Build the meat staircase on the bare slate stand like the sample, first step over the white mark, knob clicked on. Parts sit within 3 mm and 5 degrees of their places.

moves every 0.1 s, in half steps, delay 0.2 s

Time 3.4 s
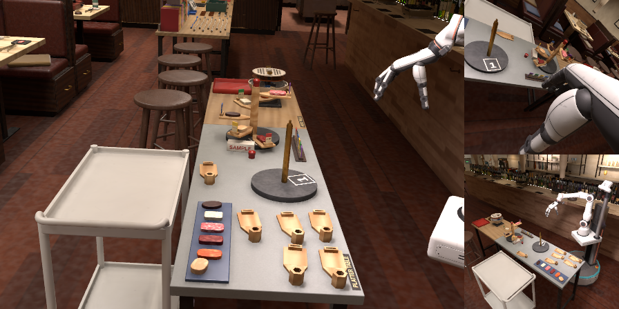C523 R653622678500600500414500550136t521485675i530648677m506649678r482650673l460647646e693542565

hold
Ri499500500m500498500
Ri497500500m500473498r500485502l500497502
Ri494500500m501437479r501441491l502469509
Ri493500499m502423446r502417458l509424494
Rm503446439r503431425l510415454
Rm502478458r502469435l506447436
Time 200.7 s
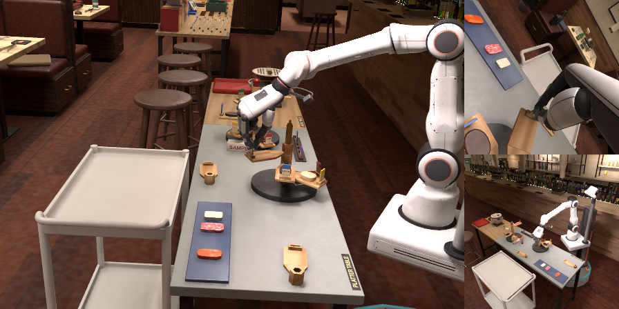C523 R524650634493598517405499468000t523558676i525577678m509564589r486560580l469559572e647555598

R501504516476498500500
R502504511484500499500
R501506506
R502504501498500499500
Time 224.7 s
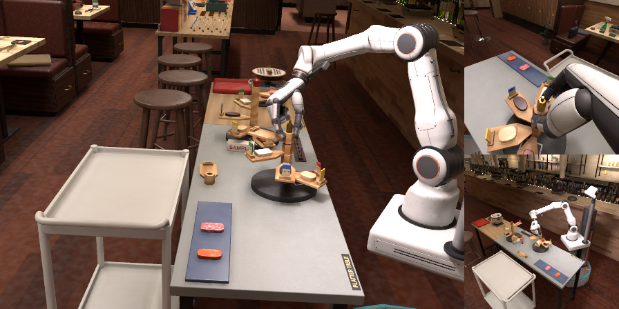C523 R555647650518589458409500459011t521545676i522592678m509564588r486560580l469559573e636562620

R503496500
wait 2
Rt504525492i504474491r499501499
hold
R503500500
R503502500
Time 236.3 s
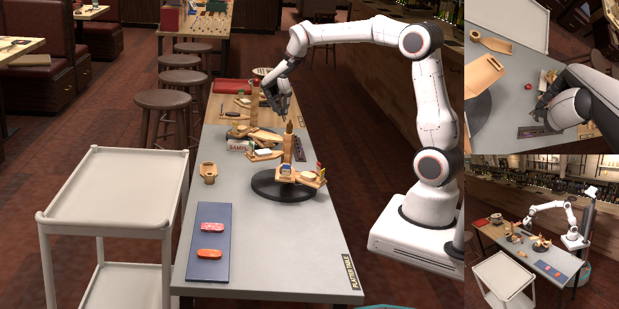C523 R550641696532595503416527548000t521557676i523576678m509564589r485561579l469560572e637560614

R419480431499516487500
R425488436499516487500
R430494436498518489500
R442504447498516489500
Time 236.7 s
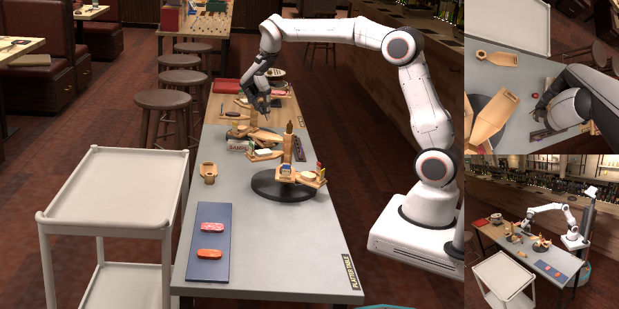C523 R533636681541591498426534558000t521557676i523576678m509564589r485561579l469560572e625564614

R462512464499510492500
R482514480498504496500
hold
hold
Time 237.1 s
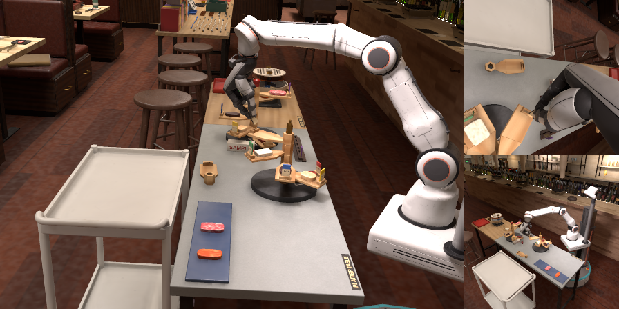C523 R522638671547588493435539565000t521557676i523576678m509564589r485561579l469560572e611572615

R503498502
hold
hold
hold
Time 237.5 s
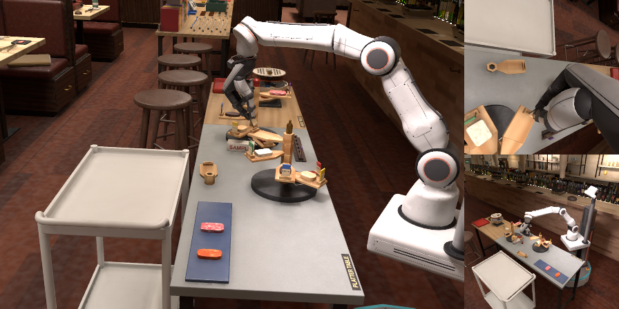C523 R522638671547588493435540565000t521557676i523576678m509564589r485561579l469560572e611572615

R504498501
hold
hold
R502500501
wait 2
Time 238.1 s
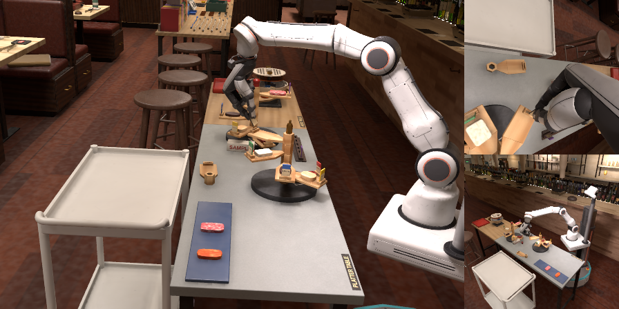C523 R522638671547588493435540565000t521557676i523576678m509564589r485561579l469560572e611572615

R504500498502502501500
R504504498502502504500
R504508498504502505500
R504508501504502505500
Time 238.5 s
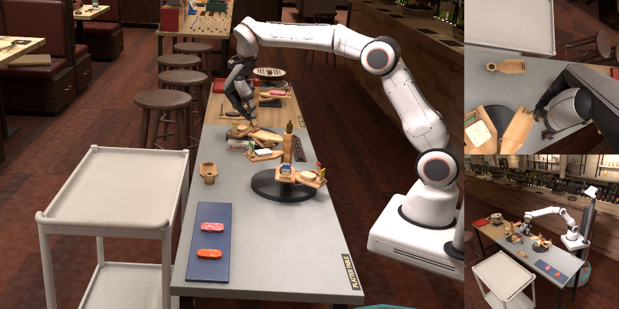C523 R522639671546588493435539565000t521557676i523576678m509564589r485561579l469560572e611572615

R503506500505502503500
R504506501
R503506500
R503506502
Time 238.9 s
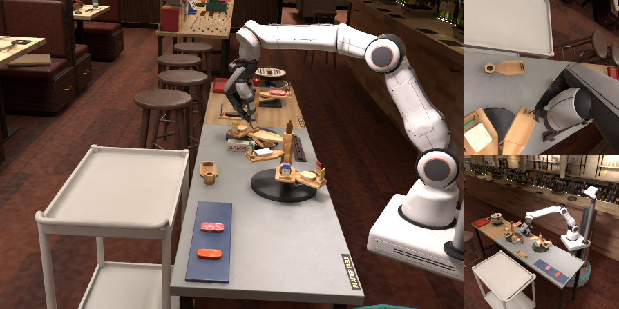C523 R522641671544590495435535567000t521557676i523576678m509564589r485561579l469560572e613570614

hold
hold
hold
R503498500
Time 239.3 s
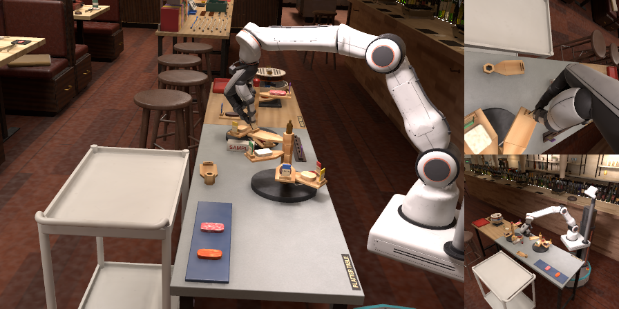C523 R522642671543590495435535568000t521557676i523576678m509564589r485561579l469560572e613569613

hold
hold
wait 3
R502498501500500503500t504517494
R500498500502498504500
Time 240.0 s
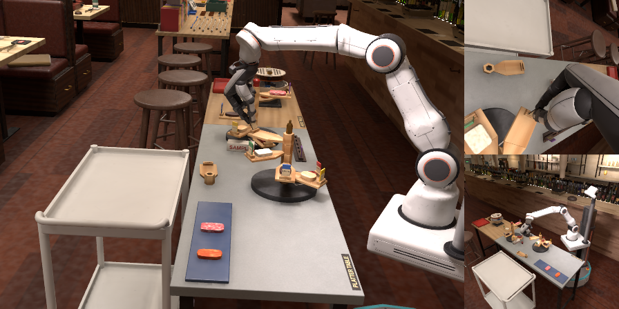C523 R522642671544590495435535568000t521557676i523576678m509564589r485561579l469560572e614569613

R503496495506496509500
R507496490511496515500
R511494488515496520500
R514494488516494526500
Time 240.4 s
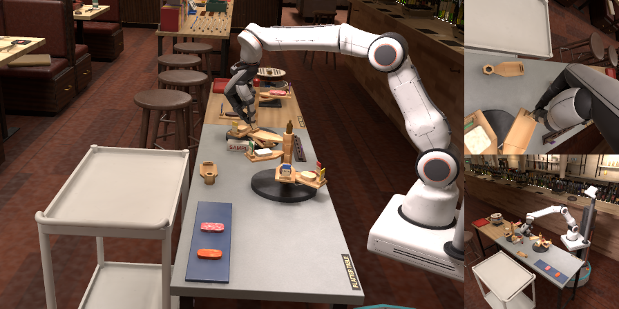C523 R522642671541591498433532567000t521557676i523576678m509564589r485561579l469560572e616568612

R517496490514494529500
R519496491508496530500
R519498497501496530500
R520500502497496529500
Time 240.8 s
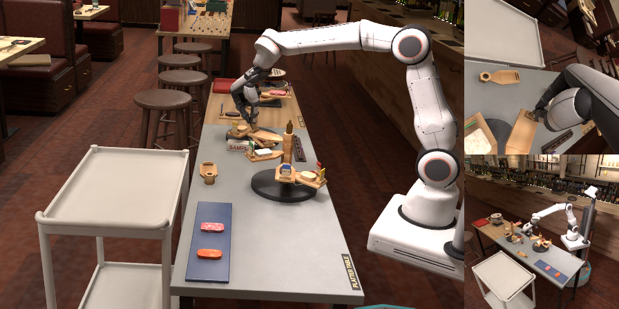C523 R524642669524597509427512567000t521557676i523576678m509564589r485561579l469560572e630560605

R520502507492498526500
R516502509487500522500
R511502508489500516500
R508504506494500508500
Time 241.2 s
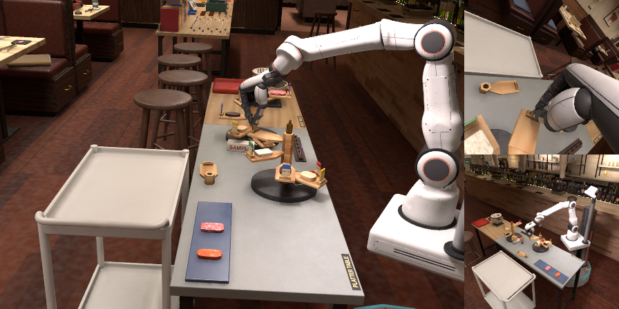C523 R526642669503600508424497565000t522557676i523576678m509564589r485561579l469560572e643556601

R504504501
R503502500
R503502500500500500500
hold
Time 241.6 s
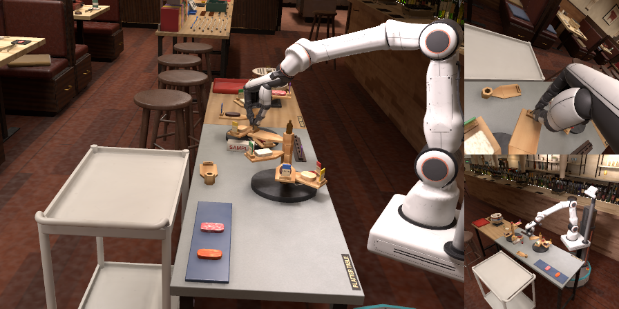C523 R527643670495600502424495565000t522557676i523576678m509564589r485561579l469560572e645556601

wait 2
Rt503515495i503484494
Rt501506498i501493498
R501502498t500499500i500501500
hold
Rt500498500i500502500
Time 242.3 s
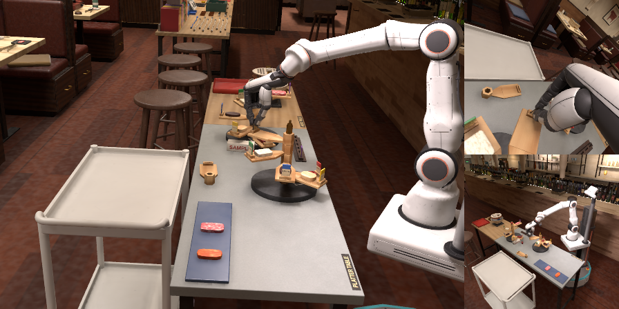C523 R527644670495600502424495565000t522557676i523577678m509564589r485561579l469560572e645556601

Rt500498500
Rt500496500i499505500m500500501r500500501l500500501
Rt500494500i499507500m500501505r500499502l500499502
Ri499506500m500498509r500497509l501497508
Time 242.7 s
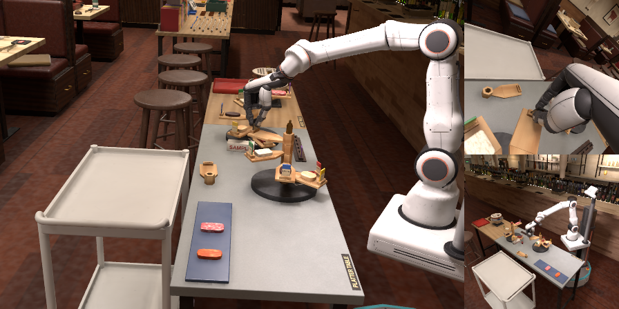C523 R527644670495600502424495565000t521554676i523579678m509564589r485561579l469560572e645556601

Rm500497511r500498506l502495507
Rm500498508l501498507
Rm500500503r501498505l500501504
Rm499500503l500501504
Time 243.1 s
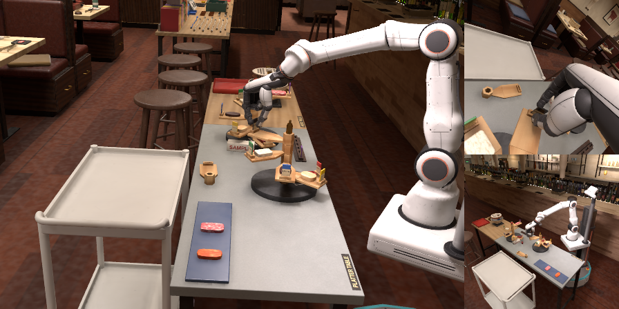C523 R527644670495600502424495565004t521548676i522585678m509562600r485558587l469555579e645556601

Rm499500503
Rr500500502
Rm500500502r499501502l501499501
hold
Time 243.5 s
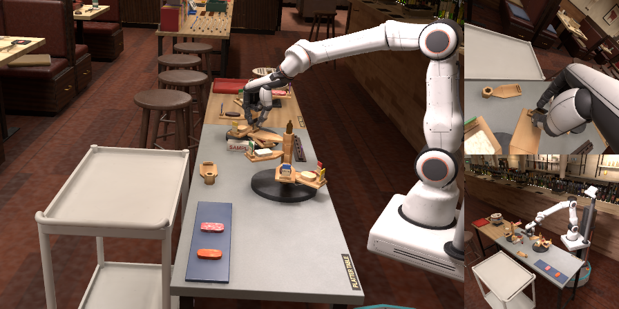C523 R527644670495600502424495565004t521548676i522585678m509562604r486556591l469556584e645556601

R503490500
R503472500
R499458494t500494501i499505500r500500501
R492460477500504500500t500489501i499511500
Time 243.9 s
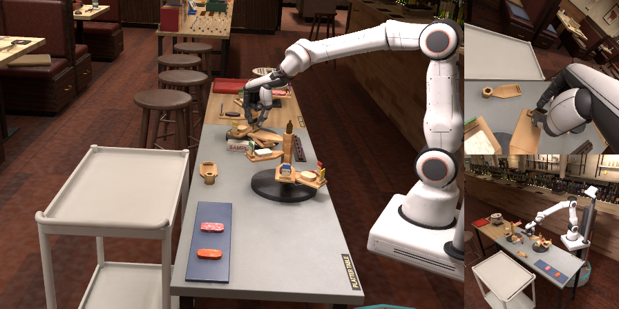C523 R527642670495600502424495565004t521548676i522585678m509562605r486557593l470555585e646556600

R483474451500508500500t500488500i499512500
R472490424500512500500
R467502408498514499500
R467514404500518497500
